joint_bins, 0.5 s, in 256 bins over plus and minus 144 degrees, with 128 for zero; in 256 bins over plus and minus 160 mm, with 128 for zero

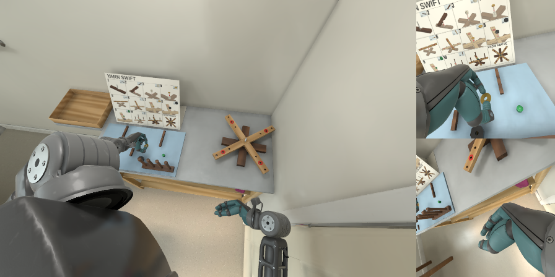R joints 14 14 -49 99 60 -88 54, 252 79 172, -87 36 -33, 46 37 -80, 10, tips 15 34 125, 21 59 125, 4 59 125, -12 60 122. L joints -61 -1 45 115 46 -35 25, 86 542 91, 25 -24 -94, -41 -90 12, 10, tips 18 -29 107, 18 -64 108, 6 -45 63, -10 -43 56. Torso joints 553. Base. Head 61 62. Camera 192 56 878, 23 41 -88, 87 -49 0

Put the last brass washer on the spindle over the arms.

128 128 128 128 128 128 128 27 128 128 128 128 128 128 128 128 128 128 128 128 138 128 121 134 107 119 137 0 128 128 128 128 128 128 128 128 128 128 128 128 128 128 128 128 128 128
